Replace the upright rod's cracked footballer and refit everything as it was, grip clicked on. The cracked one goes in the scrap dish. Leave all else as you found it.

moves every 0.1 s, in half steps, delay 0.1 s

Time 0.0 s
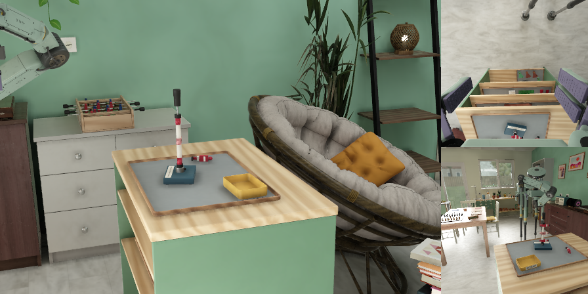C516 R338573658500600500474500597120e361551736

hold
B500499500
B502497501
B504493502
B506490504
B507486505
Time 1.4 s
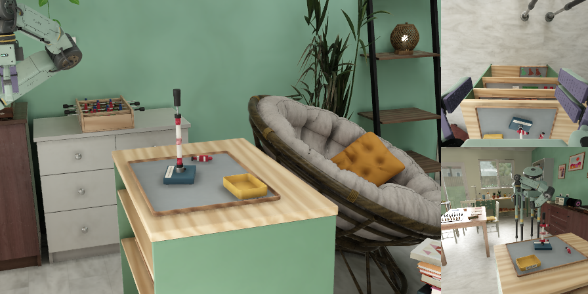C516 R356573647500600500469500595120e375551726

B520462513
B521460514
B523459515
B524458515
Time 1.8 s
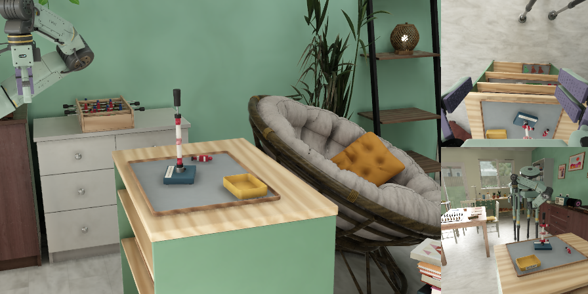C516 R371573639500600500466500594120e386551719

B524456515
B524455516
B525455516
B525455516
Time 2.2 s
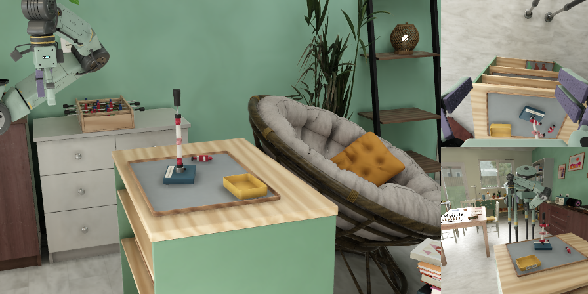C516 R388573630500600500461500592120e400551711

B524456516
B525454516
B525455516
B524455515
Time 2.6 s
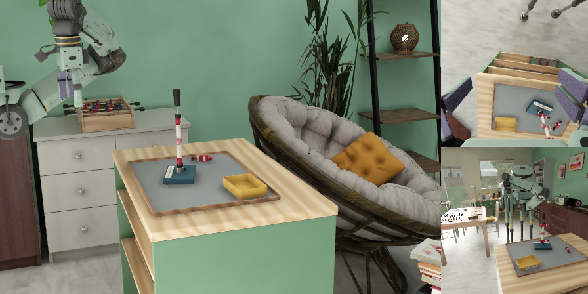C516 R407573622500600500457500590120e415551703

B523457515
B522458515
B522460514
B521462513
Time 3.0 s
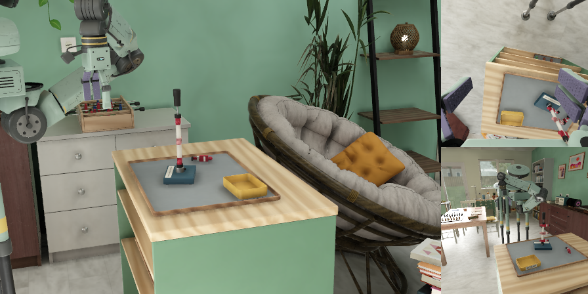C516 R425573615500600500453500588120e430551696

B521463513
B519465513
B517468512
B515471510
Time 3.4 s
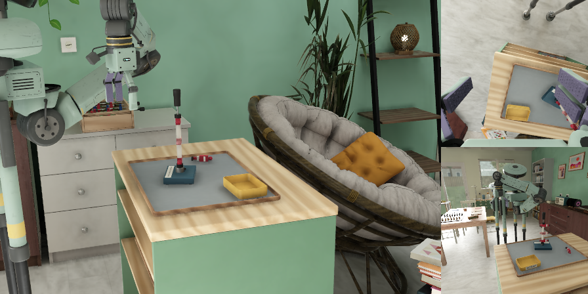C516 R441573610500600500449500586120e442551691

B514473509
B513476508
B512478508
B510481507
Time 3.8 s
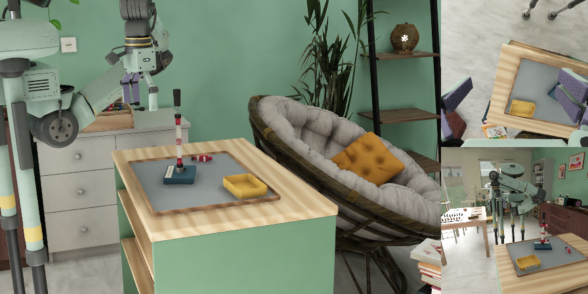C516 R453573606500600500447500585120e452551688

B508485505
B507488504
B505492503
B503495502
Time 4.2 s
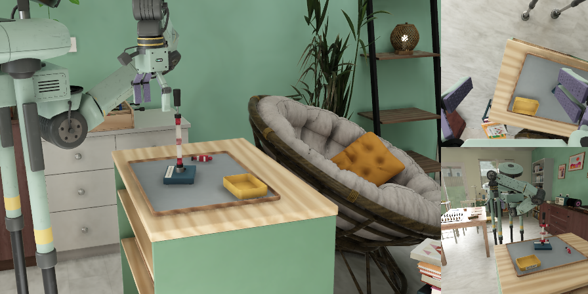C516 R460573604500600500446500584120e457551686

hold
hold
hold
hold
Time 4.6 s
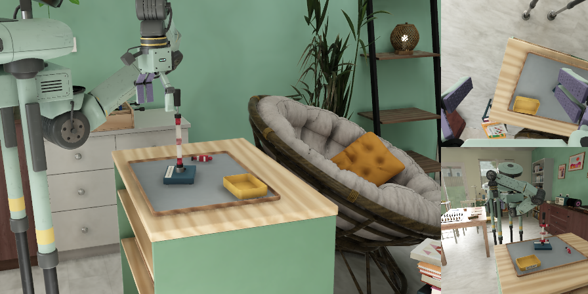C516 R461573604500600500445500584120e458551685

R500498502500500500460
R500484512500496500460
R500472524500488500460
R500468544500466500460
R503474560500446500460
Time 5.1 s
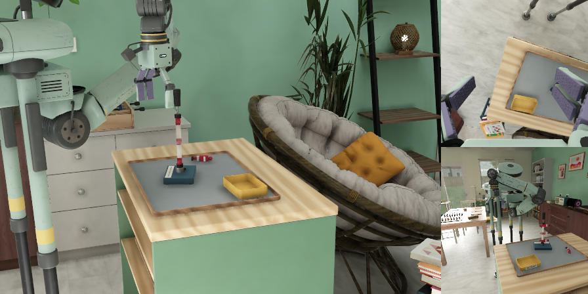C516 R461570607500600500442500581110e457550687

R503482560500432500460
R501488552500428500460
R500490546502426500460
R502492546502428500500
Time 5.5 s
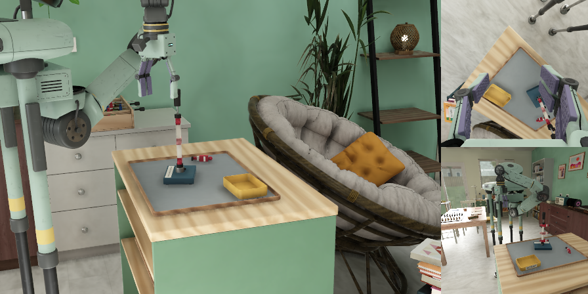C516 R462566619500600499411500546074e444545698

R502494548500426500500
R500496548500426500500
R500496548500426500500
R502496546500428500500e444490521
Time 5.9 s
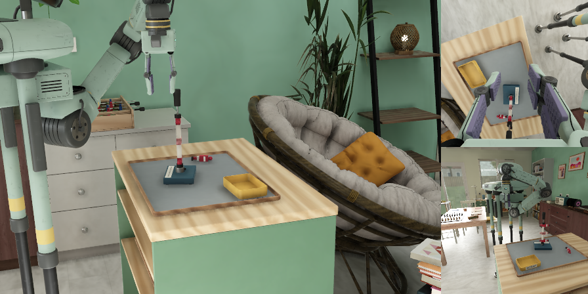C516 R462564629500600500400500493044e429540704

R502496546500428500500e456498518
R502496546500426500500e458500516
R500498548500426500500e458500516
R500498548500428500500e460500514
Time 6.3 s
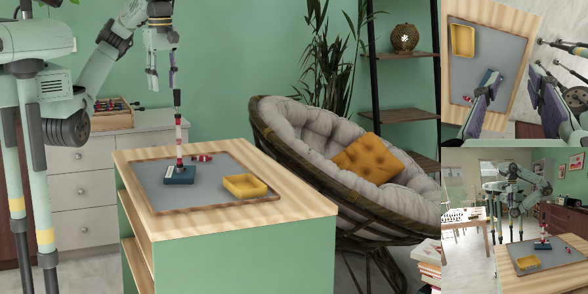C516 R463563639500600500419500442044e418539709

R502498548502428502500e460498510
R502498548502426502500e460498508
R500498546500428500500e460500508
R500498546500428498500e462500508
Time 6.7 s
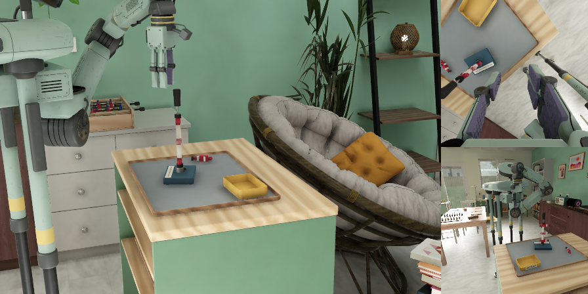C516 R463563649499600500461500408044e409539711

R502500546500426500500e464500506
R502500546500428500500e466498504
R500500546502428500500e468500502
R500500548502426500500e468500502
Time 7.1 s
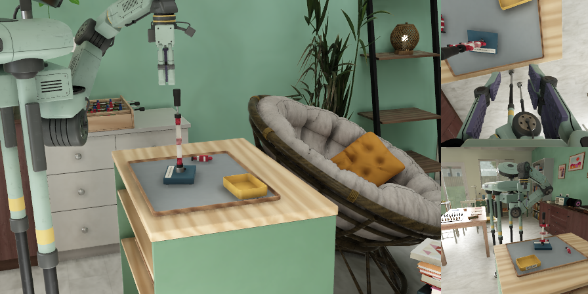C516 R463563659500600499514499401044e401539713

R502500546500426500500e470500502
R502498546500428500500e472500502
R500500546500428500500e474500500
R500500548502426500500e476500500
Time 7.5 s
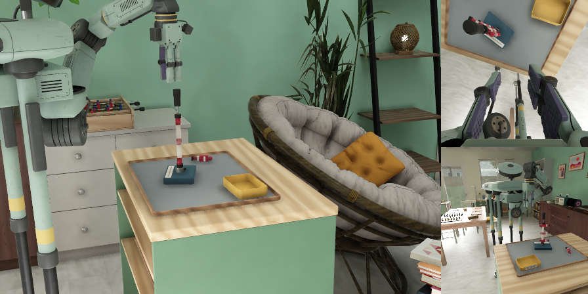C516 R464563669500600500564500423044e394539714

R502500548502426500500e478500500
R503500550500428500500e478500500
R503502562500432500500e476502500
R501502570500438500500e476502500
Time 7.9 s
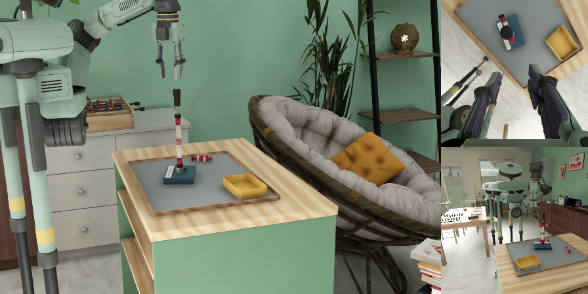C516 R464563680500600500595500468044e389539714

R501504564500460500500e482506502
R500504548
R500502526502498500500
hold
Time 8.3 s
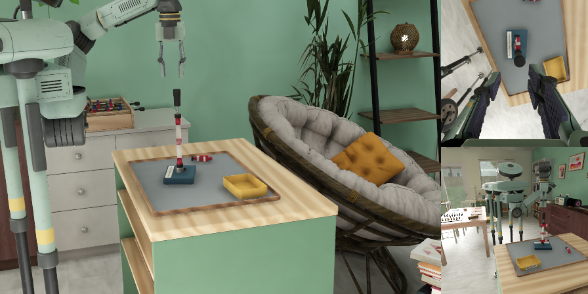C516 R464563693500600499600500498044e386541715

hold
hold
R510508502
R518518504
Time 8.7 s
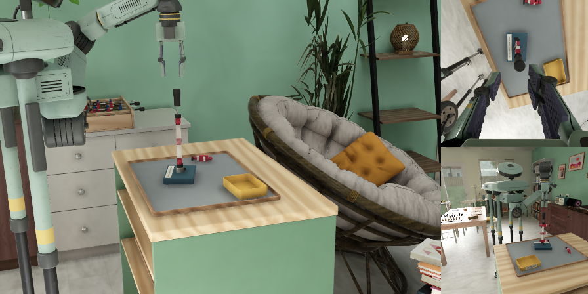C516 R464563694500600500600500498044e385541715

R516538502
R506558502
R500570502
R500568500
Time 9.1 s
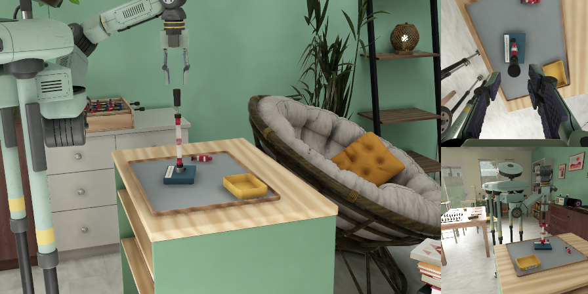C516 R467571695500600500600500498044e386543716

R500554500
R500534500
R500516500
hold
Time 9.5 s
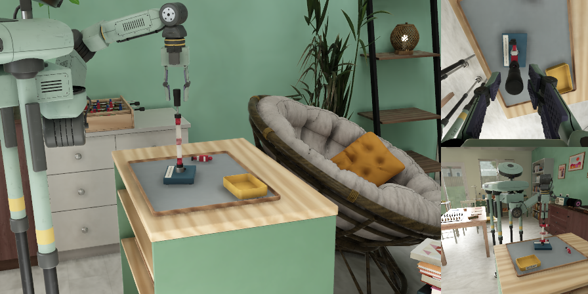C516 R467583695500600500600500498044e384548719

hold
R500498500500500500460
R500498500500500500460
R500500500500500500460
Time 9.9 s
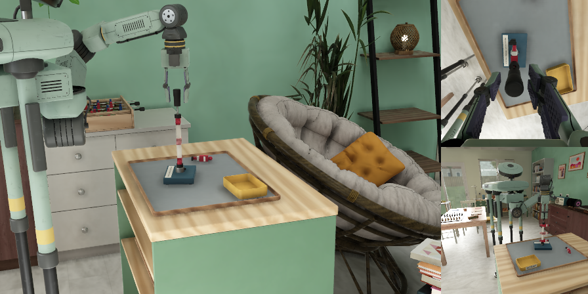C516 R467584695500600500600500498042e384548719

R500500500500500500460
hold
hold
hold
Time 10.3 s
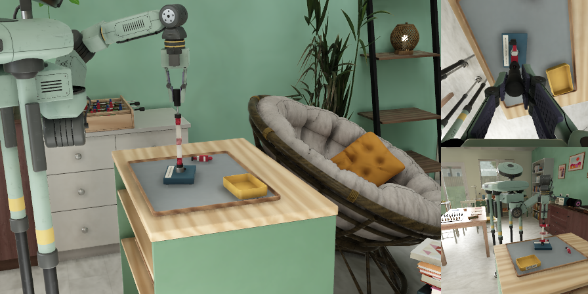C516 R467584695500600500600500498021e384548719

hold
hold
hold
hold
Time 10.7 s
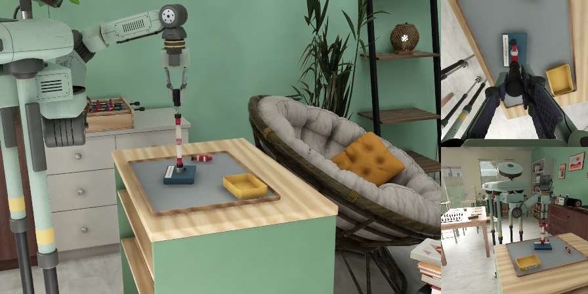C516 R467584695500600500600500498021e384548719

hold
R500470500
R500446500e510482490
R500456498e510488494
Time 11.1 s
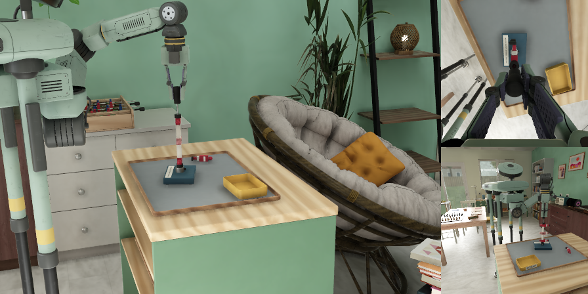C516 R467579695500600500600500498021e384547719

R500486500
hold
hold
R506490510
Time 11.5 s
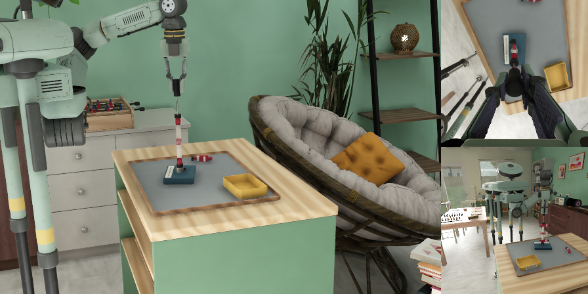C516 R467576695500600500600500498020e385546718

R514482526
R525488552
R533502570
R537530574
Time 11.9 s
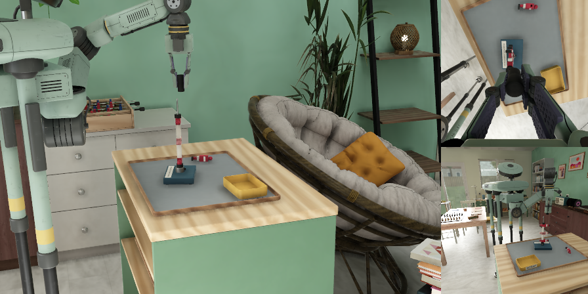C516 R471573702500600500600500498020e388545718

R535558570
R529578554
R520592542
R514598530
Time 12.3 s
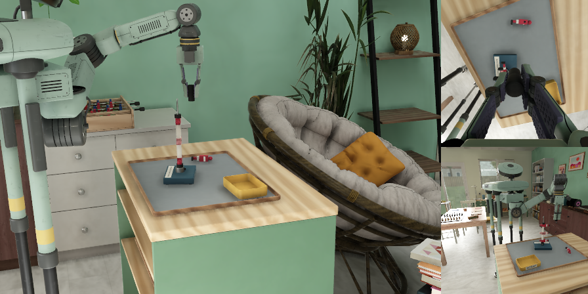C516 R478586716500600500600500498020e392552722

R510600522
R508604516e494554522
R506604512e496554520
R504600508e494548516
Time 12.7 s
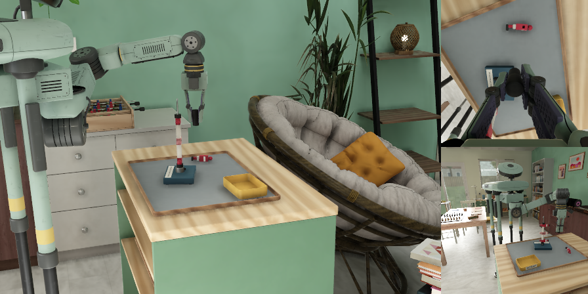C516 R480608720500600500600500498020e392562726

R502600506e494546514
R502602504e496550514
R502598502
R500584500
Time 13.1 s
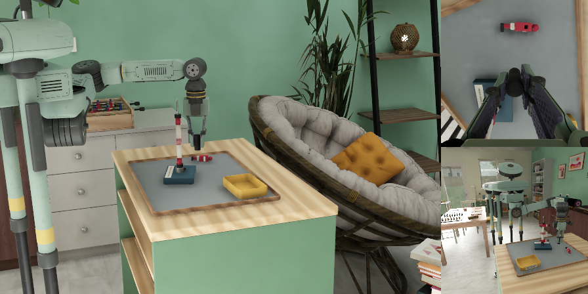C516 R481630721500600500600500498020e391572730

R498568500
R500544500
R500526500
hold
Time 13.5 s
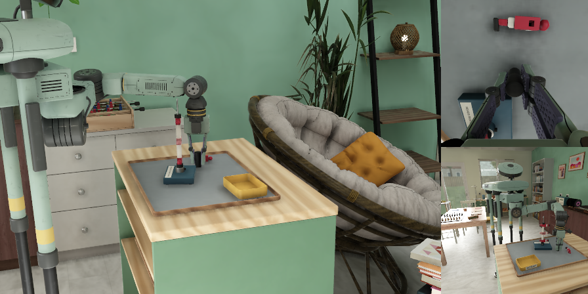C516 R481643721500600500600500498020e391579731

hold
R500502500500500500516
hold
hold
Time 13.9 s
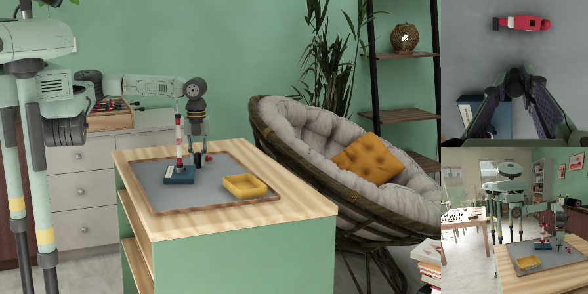C516 R481644721500600500600500498025e391580731

hold
R500496500
R500482500
R500462500
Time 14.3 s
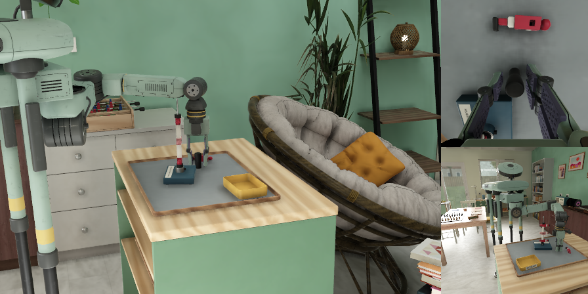C516 R481643721500600500600500498037e391580731

R500436500
R500414500
R498402498
R498398496
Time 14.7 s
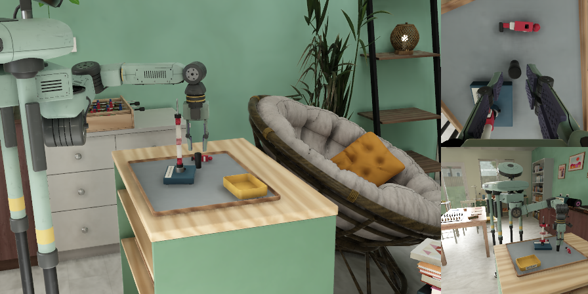C516 R481628721501600501600499498037e391573730

R498396492e506458488
R496396490
R494398486
R490400482
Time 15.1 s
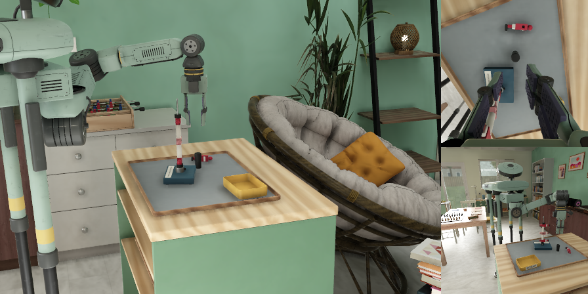C516 R480606720501600500600499498037e391564727

R488400474
R484404464
R475418450
R467432438
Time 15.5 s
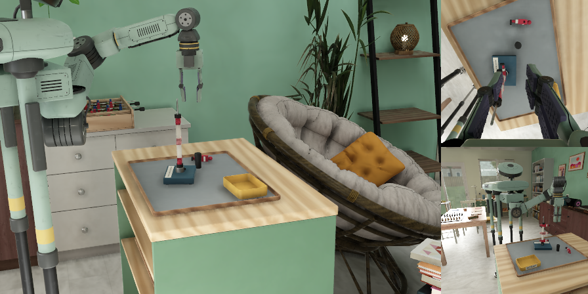C516 R477585713501600501600499498037e391553722

R463460428
R461486424
R471506440
R482512462e490506502
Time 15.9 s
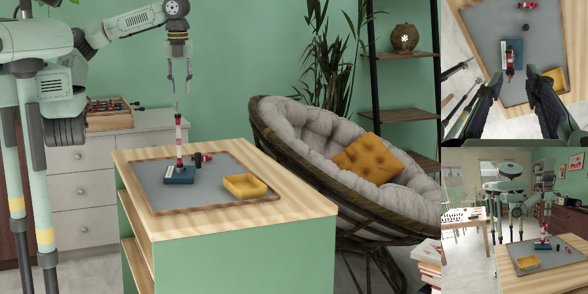C516 R469578698501600501600499498037e386546718

R492510482
R498506496
hold
hold
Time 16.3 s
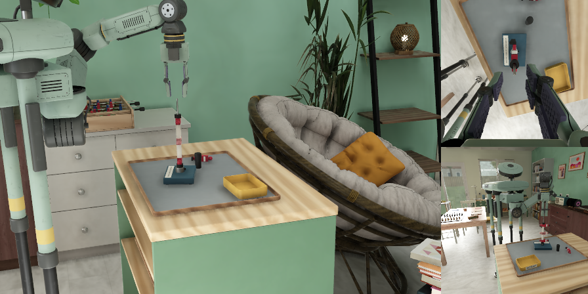C516 R467579695500600501600500498037e385547719

R500518500
R500538500
R500560502
R500570502
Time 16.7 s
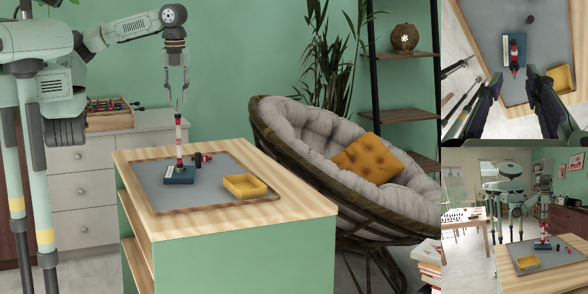C516 R467585695500600500600500498037e384549720

R500560502
R500540500
R500520500
hold
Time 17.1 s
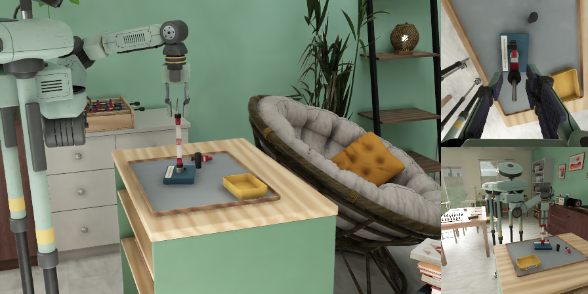C516 R467596695500600500600500498037e383553722

hold
R498500500500498500479
hold
R500500500
hold
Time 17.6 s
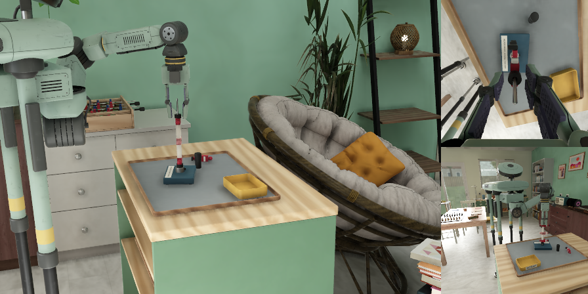C516 R467596695500600500600500499032e383553722

hold
hold
hold
hold
R500480500
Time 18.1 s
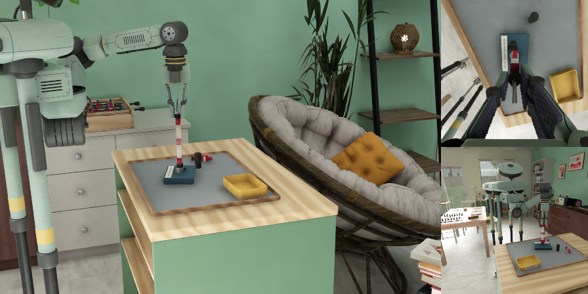C516 R467596695500600500600500499019e383553722

R500458500
R500432500
R500420500
R496426502e510476488
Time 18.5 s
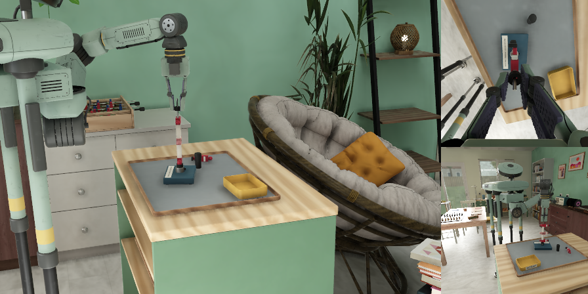C516 R467588695500600500600500499019e383550720

R488444506
R464466522
R440486539
R428516547
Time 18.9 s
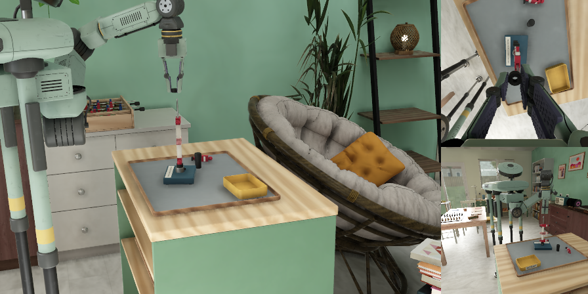C516 R464576697500600501600500499019e382547718

R428544547
R442570537
R456590528
R470598520e448534495
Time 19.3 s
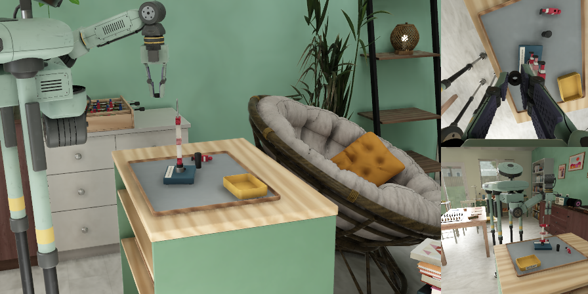C516 R449584706501600500600499499019e366556720

R476604516e452532492
R482604510e464538498
R488604508e474550506
R490608506
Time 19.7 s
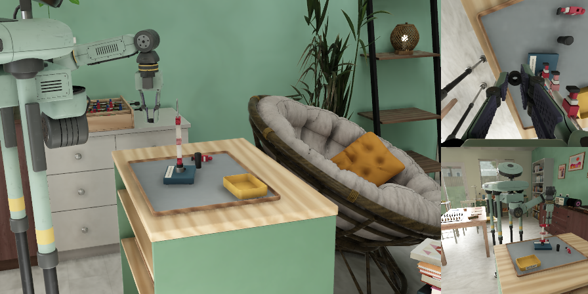C516 R444606710500600500600500499019e356565720

R492604504
R494606502500500500500
R498600502
R500592500
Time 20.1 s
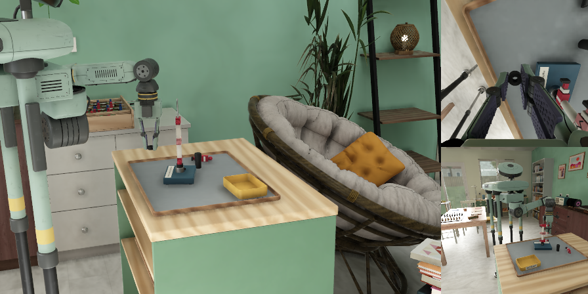C516 R442629711500600500600500499019e353576721

R500572500
R498548500e498528502
R498528500e500524502
R500512500e502512502
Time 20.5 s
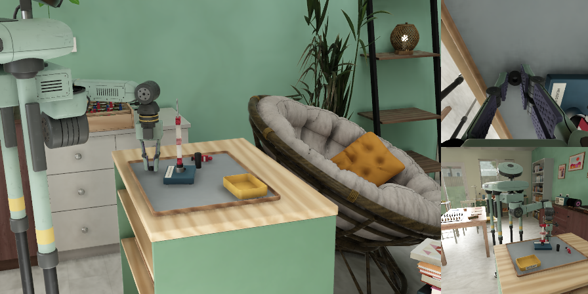C516 R442645711500600500600500499019e352584722

hold
hold
R500502500
R500502500500500500511
